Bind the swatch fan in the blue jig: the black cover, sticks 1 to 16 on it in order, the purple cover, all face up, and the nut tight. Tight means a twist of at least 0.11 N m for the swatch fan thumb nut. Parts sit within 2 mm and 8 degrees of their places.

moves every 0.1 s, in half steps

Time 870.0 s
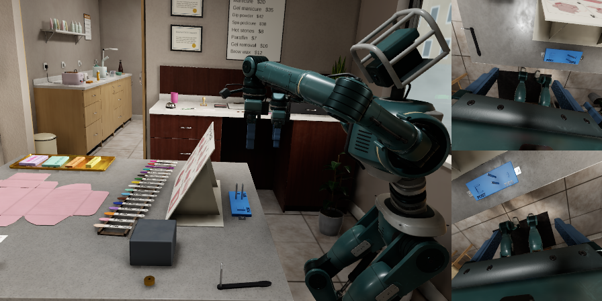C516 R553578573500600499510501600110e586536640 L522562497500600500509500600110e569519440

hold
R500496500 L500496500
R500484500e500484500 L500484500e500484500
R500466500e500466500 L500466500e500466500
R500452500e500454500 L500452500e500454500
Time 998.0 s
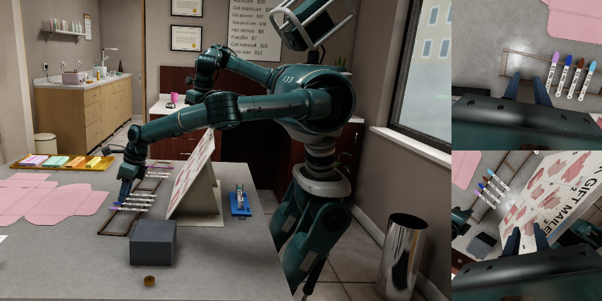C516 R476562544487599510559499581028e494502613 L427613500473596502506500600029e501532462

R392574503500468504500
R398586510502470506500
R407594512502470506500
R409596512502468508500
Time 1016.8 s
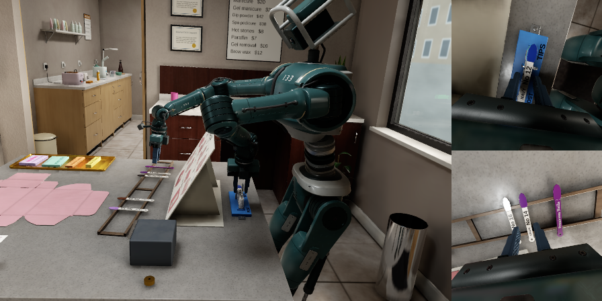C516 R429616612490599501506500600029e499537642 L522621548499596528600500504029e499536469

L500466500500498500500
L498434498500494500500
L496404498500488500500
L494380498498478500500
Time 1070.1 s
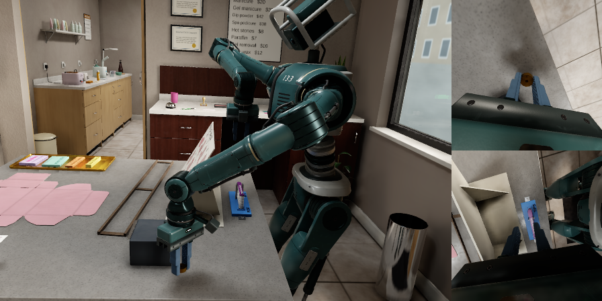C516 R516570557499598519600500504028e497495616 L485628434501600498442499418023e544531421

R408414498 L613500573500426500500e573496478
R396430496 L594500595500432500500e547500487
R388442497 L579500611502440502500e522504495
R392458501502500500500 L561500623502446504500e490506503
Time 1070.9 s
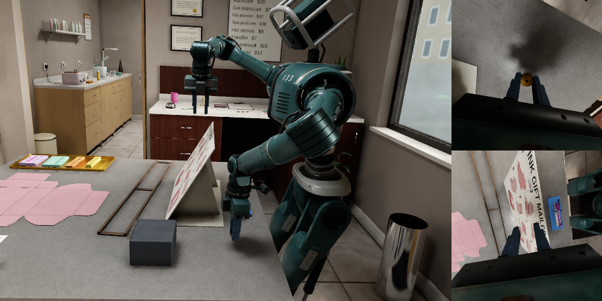C516 R480550557500598519600500504028e498493620 L516627479497600499522499402023e545535421

L546492627498456504500e395550558
L538482628500460502500e389552579
L530468626500468500500e391550593
L520452627502480498500e398540604
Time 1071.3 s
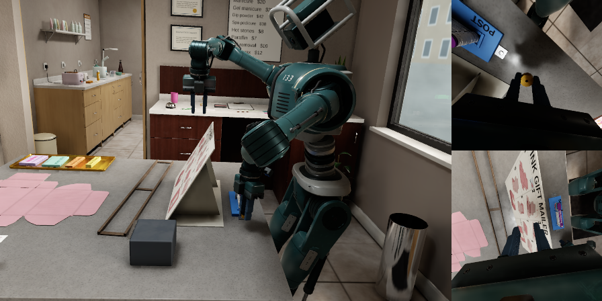C516 R479550557499598519600500504028e498493620 L524624506495600497547499412023e523545436

L509440622504488496500e410522606
L503436612504494494500e422504605
L500442596504498494500
L498468566504500496500
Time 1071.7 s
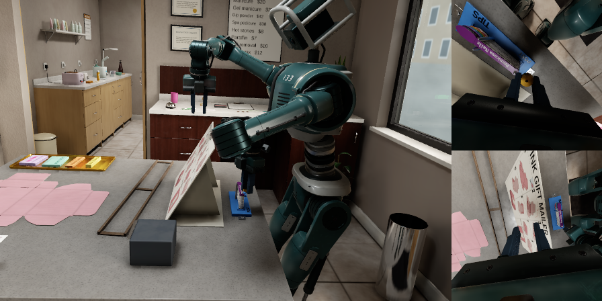C516 R479550557499598519600500504028e498493620 L526611529499600498552499414023e506548458

L498492538
R500500500 L499504514
hold
L500502500
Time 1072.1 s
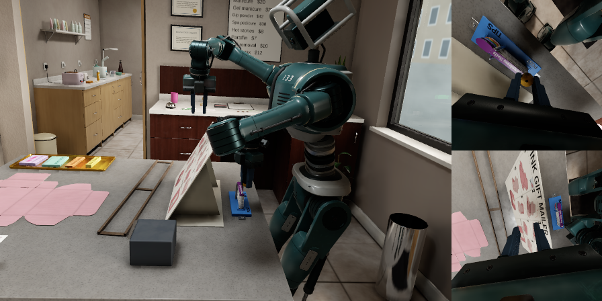C516 R479550557499598519600500504028e498493620 L525610534500600500552500415023e504549463

hold
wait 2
L494502496
L488504493
L485506491
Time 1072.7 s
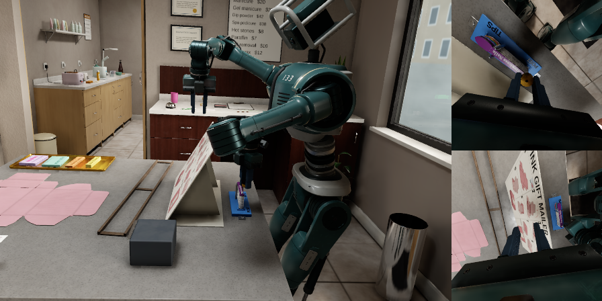C516 R479550557499598519600500504028e498493620 L524611534500600500552500414023e505549462

L486508493
L490508495
L492506496
L496506498
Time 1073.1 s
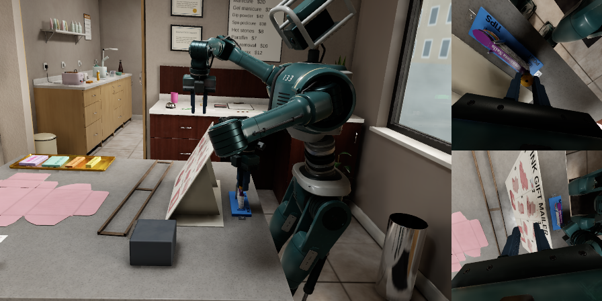C516 R479550557499598519600500504028e498493620 L522612532500600500552500414023e506549460

L498506500
L500508500
L500508500
L502506500
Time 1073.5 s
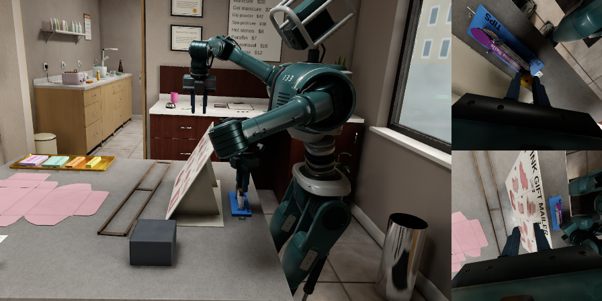C516 R479550557499598519600500504028e498493620 L522614532500600500552500414023e506549460

L502506500
L500506500
L500506500
L500504500
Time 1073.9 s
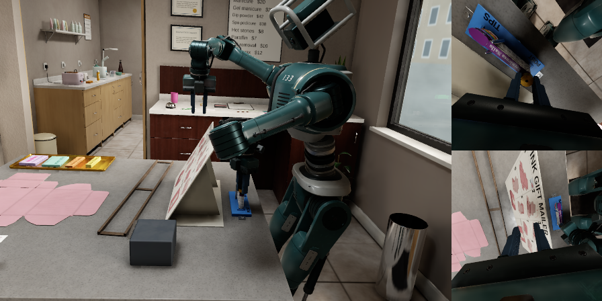C516 R479550557499598519600500504028e498493620 L522615532500600500552500414023e506550460

hold
hold
hold
L500504500
L500508500
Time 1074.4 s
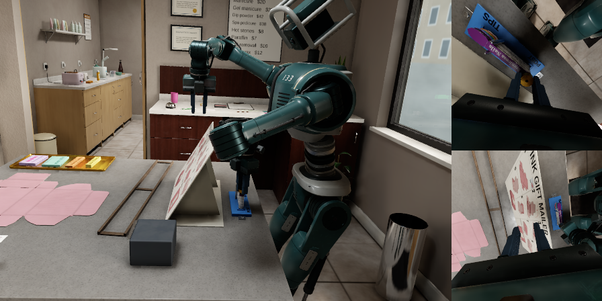C516 R479550557499598519600500504028e498493620 L522616532500600500552500414023e506550460

L500508500
L500508500500508498500
L500504500500550498500e490480505
L500504500500594498500
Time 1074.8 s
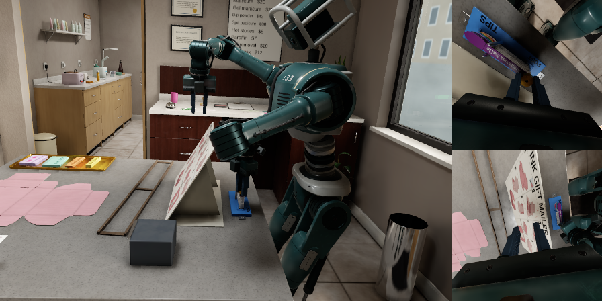C516 R479550557499598519600500504028e498493620 L522617532500600500547500412023e506549460

L500504500500616500500
L500504500498622500500e481460517
L500504500498624500500
L500504500498622498500
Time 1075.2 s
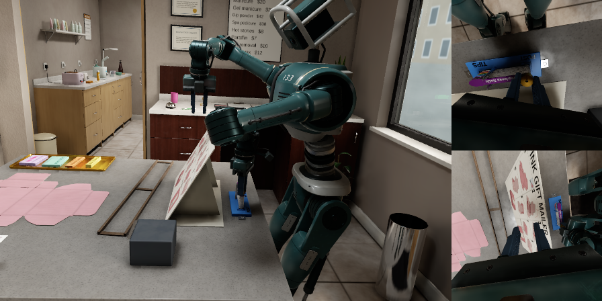C516 R479550557499598519600500504028e498493620 L522617533500600500468500405023e502541463

L500504502498622498500e483462521
L500504502498622500500
L500504500498624500500e484454527
L500504500498624500500
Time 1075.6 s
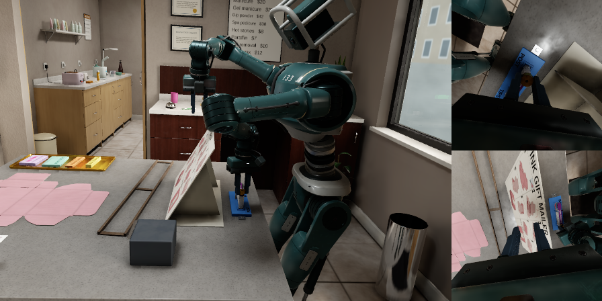C516 R479550557499598519600500504028e498493620 L522617533500600500407500464023e499533467

L500504500498624500500
L502504500498622500500e490460529
L502504500498622500500
L502504500498622498500
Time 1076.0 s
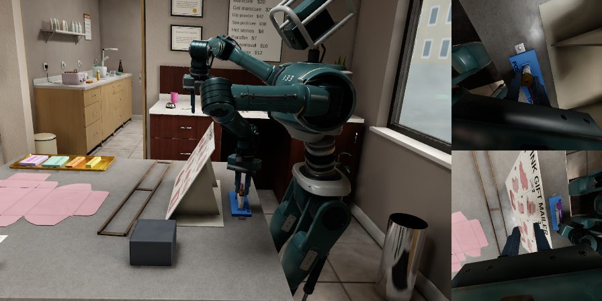C516 R479550557499598519600500504028e498493620 L522617533499600500418499558023e497524473

L502504500498622498500e494460532
L502504498498624498500
L502504498498624498500
L502504498498624498500e498460538
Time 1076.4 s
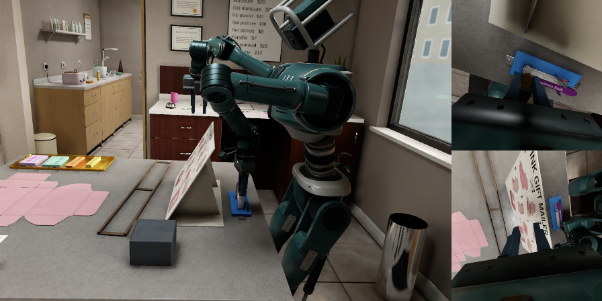C516 R479550557499598519600500504028e498493620 L522617533500600500492500600023e497516478

L502504498498622500500e498466532
L502504498498622500500e499484518
L502504498498622498500e500504502
L500504498498624498500e500502500
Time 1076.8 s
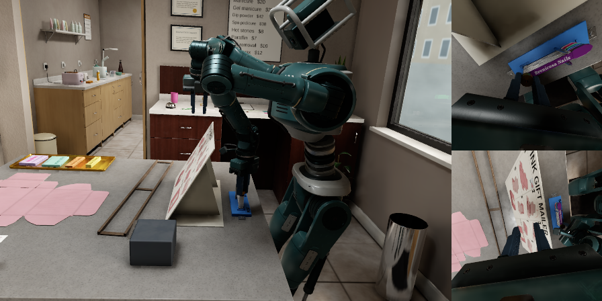C516 R479550557499598519600500504028e498493620 L522617533499600501571500570023e497512482

L500504498498622498500e500502504
L500504498498622500500
L500504498498624500500
L500504498498616500500
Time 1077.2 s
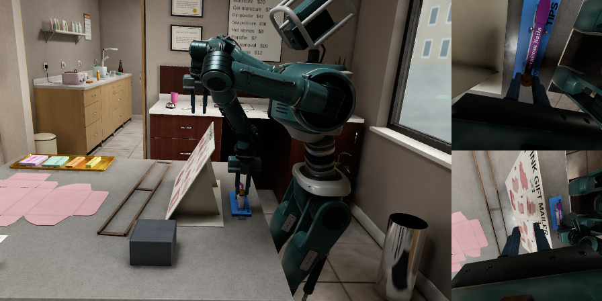C516 R479550557499598519600500504028e498493620 L522617532500600501600500491023e497509485

L500504498498574498500
L500504498498530500500
hold
hold
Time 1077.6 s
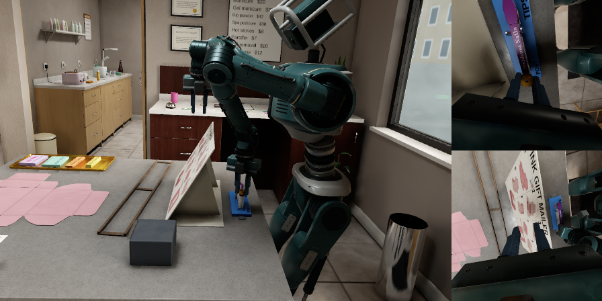C516 R479550557499598519600500504028e498493620 L522617532500600501591500459023e498506488

L500502498
L500500498498500500514
hold
hold
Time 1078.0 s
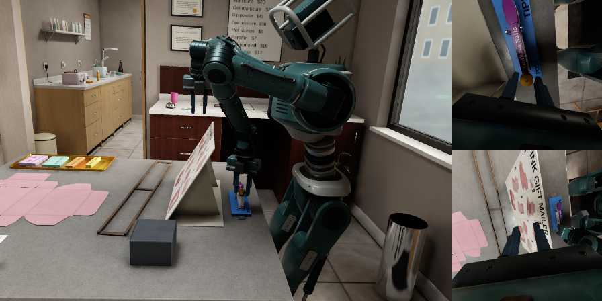C516 R479550557499598519600500504028e498493620 L522617532500600500591500459037e498506488

hold
L500500500500492500500
L500500502500454500500
L500500504502412500500
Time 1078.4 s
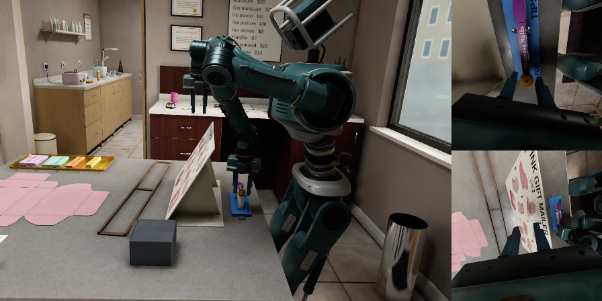C516 R479550557499598519600500504028e498493620 L522617533500600500598500479037e497507487

L500500504502388500500
L500500502500382500500
L500500500500382500500
L500500500500384500500e500534470
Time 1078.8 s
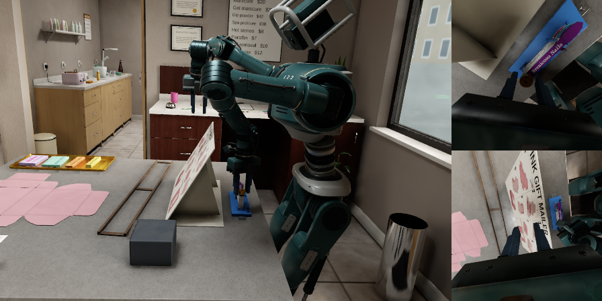C516 R479550557499598519600500504028e498493620 L522617533500600500580500560037e497515479

L502500500500384500500
L500500500500384502500
L500500500500382502500
L500500500502382502500
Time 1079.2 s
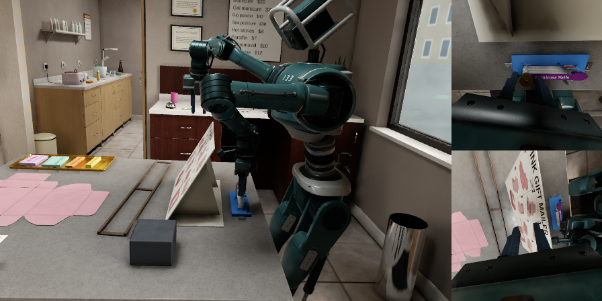C516 R479550557499598519600500504028e498493620 L522617533500600500509500600037e497523473

L500500500502382500500e507534476
L500500498500382500500
L500500500500384500500
L500500500500384502500
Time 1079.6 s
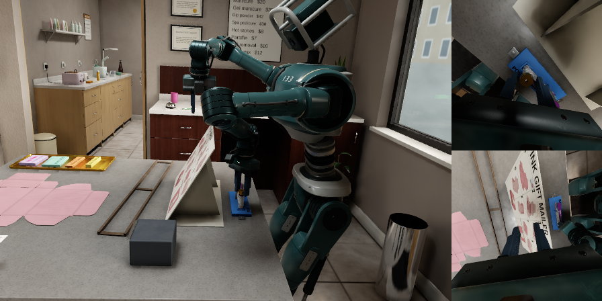C516 R479550557499598519600500504028e498494620 L522617533500600500431500573037e499531468

L500502500500382502500
L500500500500382502500
L500500500502382500500
L500500500502384500500
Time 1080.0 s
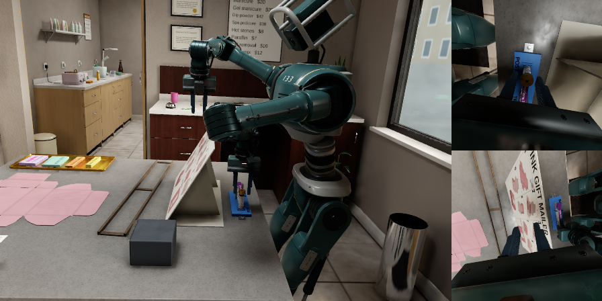C516 R479550557499598519600500504028e498494620 L522617533500600500400500496037e501540464

L500500500500384502500e513534487
L500500502500382502500
L500500502500384500500
L500502500500382500500
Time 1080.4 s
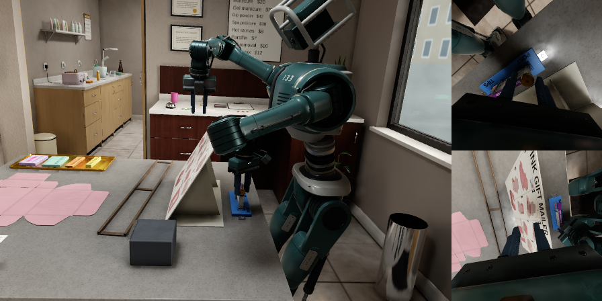C516 R479550557499598519600500504028e498493620 L522617533500600500436500423037e505548461

L500500498500382500500e517534491
L502500500500382502500
L500500500500384502500
L500500500500390500463
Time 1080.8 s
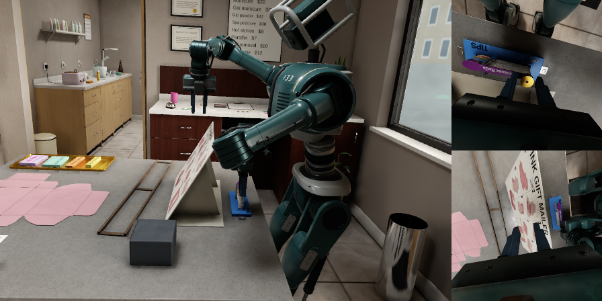C516 R479550557499598519600500504028e498493620 L522617533500600500515500401037e509556459

L500500500500430500500
L500502500500474500500
hold
L500500500500508500500
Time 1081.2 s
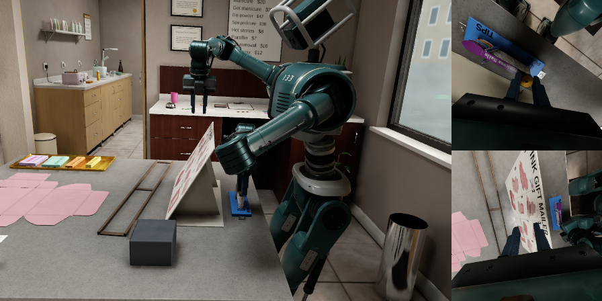C516 R479550557499598519600500504028e498493620 L522617533500600500535500406023e511559459

L500500502500548500500e486478505
L500500502500590500500
L500500500500612500500
L500500500500618500500
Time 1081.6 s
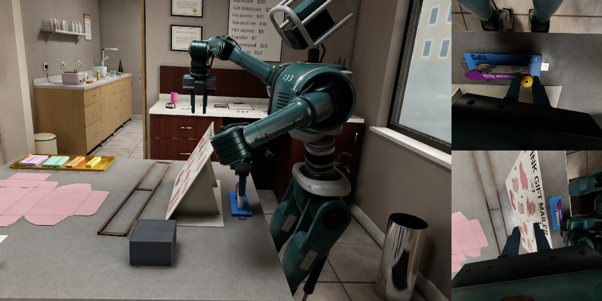C516 R479550557499598519600500504028e498493620 L522617533500600500473500404023e508554460

L500500500500618500500e479458511
L500500500500618498500
L500500500500618498500
L500500500500618500500
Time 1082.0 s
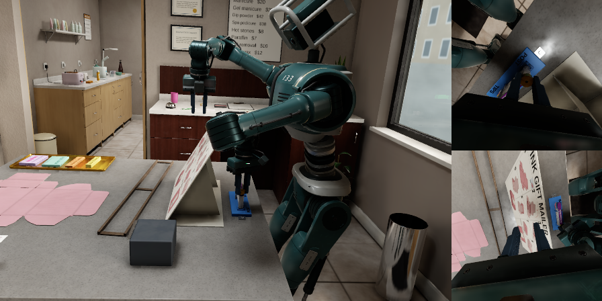C516 R479550557499598519600500504028e498493620 L522617533500600500415500447023e504545462

L502500500500618500500e483456515
L500500500498618500500
L500500500498618500500
L500500500498618498500
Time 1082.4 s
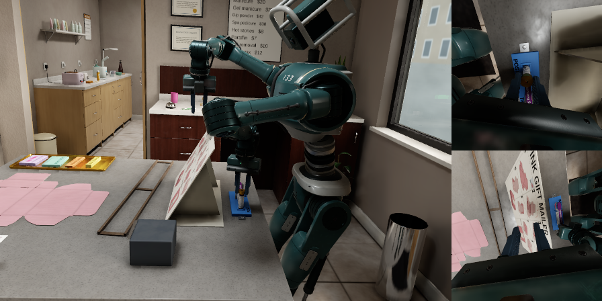C516 R479550557499598519600500504028e498493620 L522617533499600500408499538023e501537465

L500500500498618498500e487460521
L500500500498618500500
L500500500498616500500
L500500500498618498500e489460525
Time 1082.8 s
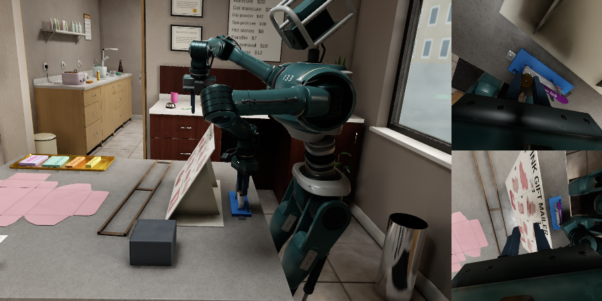C516 R479550557499598519600500504028e498493620 L522617533499600500468499595023e498529469

L500500498498616498500
L500500498498618500500
L500500500498618500500e494460530
L500500500498618500500
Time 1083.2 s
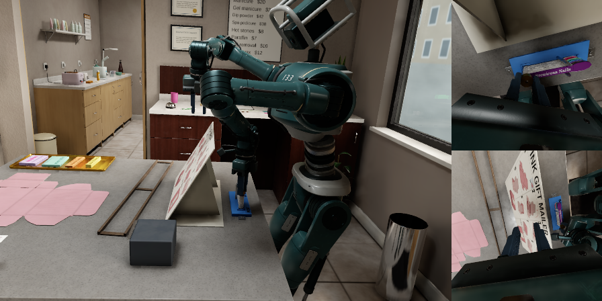C516 R479550557499598519600500504028e498493620 L522617533500600501540499592023e497521474

L500500500498616498500e496456534
L500500500498618498500
L500500500498618500500
L502500500498618500500
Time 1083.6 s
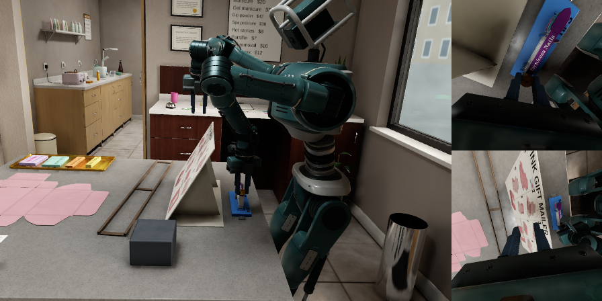C516 R479550557499598519600500504028e498493620 L522617533500600500598500520023e497513481

L500500500498616500500e502460540
L500500500498610500500
L500500500500570500500
L500500500500528500500
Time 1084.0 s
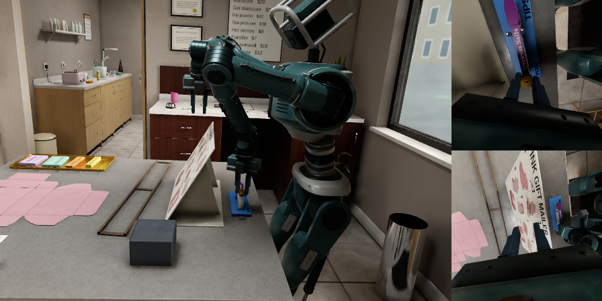C516 R479550557499598519600500504028e498493620 L522617533500600501591500459023e497506488

hold
hold
L500502500
L500502500500500500514
hold
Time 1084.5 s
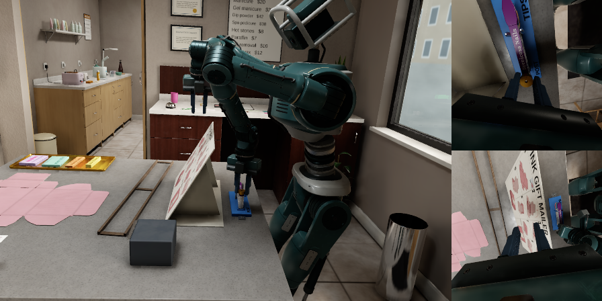C516 R479550557499598519600500504028e498493620 L522617533500600500591500459031e497506488

hold
hold
L500500500500492500500
L500500500500452500500
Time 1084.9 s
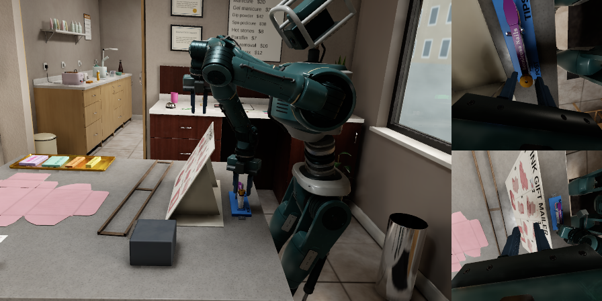C516 R479550557499598519600500504028e498493620 L522617533500600500593500464037e497507488

L500500500500410500500
L500500498500388500500e498534466
L500500500500384500500
L500500500500384500500
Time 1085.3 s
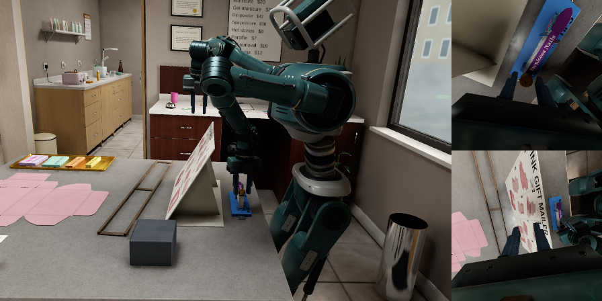C516 R479550557499598519600500504028e498493620 L522617533500600500591500541037e497513481

L500500500500382500500
L500500500500382502500
L500500500500384502500
L500500500502382502500
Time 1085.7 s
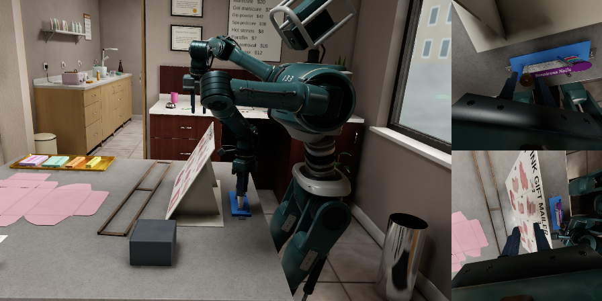C516 R479550557499598519600500504028e498493620 L522617533500600500530500595037e497522475

L500500500502382502500e504538474
L500500500500382500500
L500500500500384500500
L500502500500382500500
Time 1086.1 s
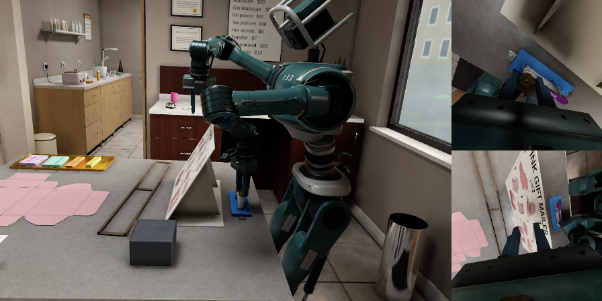C516 R479550557499598519600500504028e498493620 L522617533500600500448500586037e498530469

L500500500500382502500e509538479
L500500500500382502500
L502500500500384500500
L500500500502384500500e515538481
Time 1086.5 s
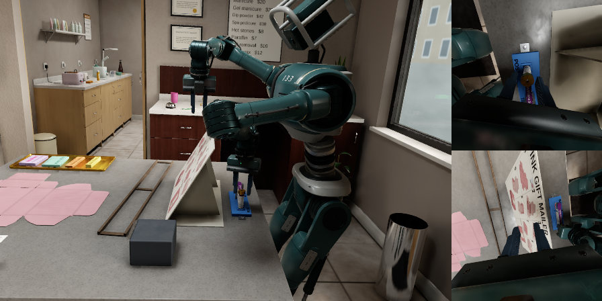C516 R479550557499598519600500504028e498493620 L522617533500600500404500529037e501538465

L500500500500382502500
L500500500500382502500
L500502500500382500500e515536487
L500502500500384500500
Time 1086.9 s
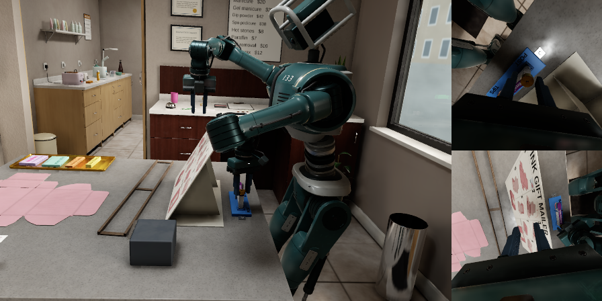C516 R479550557499598519600500504028e498493620 L522617533500600500415500447037e504546462

L500500500500382502500
L500500500500382502500
L500500500500384502500e519538491
L500500500500382500500
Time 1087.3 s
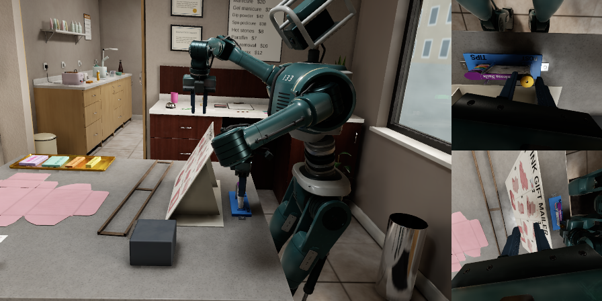C516 R479550557499598519600500504028e498493620 L522617533500600500494500400037e508555460

L500500500500392500463
L500500500500430500500
L500500500500472500500
L500500500
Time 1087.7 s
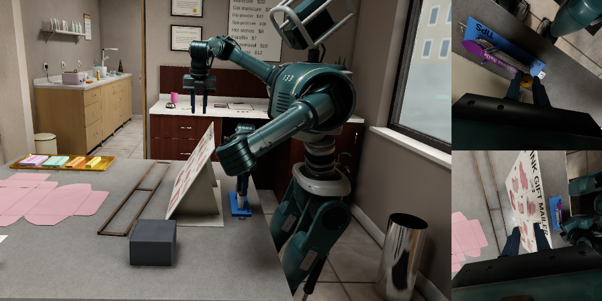C516 R479550557499598519600500504028e498493620 L522617533501600500536500407024e511560459

L500500500500508500500
L500500500500548500500e486478505
L500500500500590500500
L500500500500614500500
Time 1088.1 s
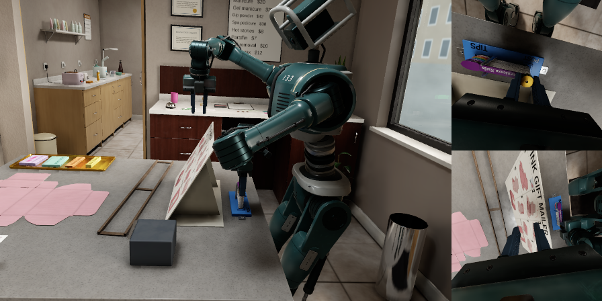C516 R479550557499598519600500504028e498493620 L522617533500600500493500400023e509556459

L500500500500618500500e479460509
L500500500500616500500
L500500500500618500500
L500500500500616500500e483460513
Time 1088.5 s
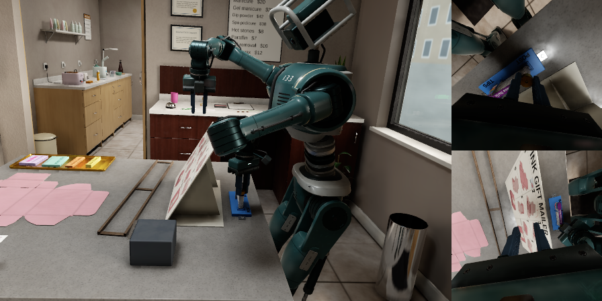C516 R479550557499598519600500504028e498493620 L522617533500600500421500439023e505548461

L500500500500618500500
L500500500498618498500
L500500500498618498500e483458517
L500500500500618500500
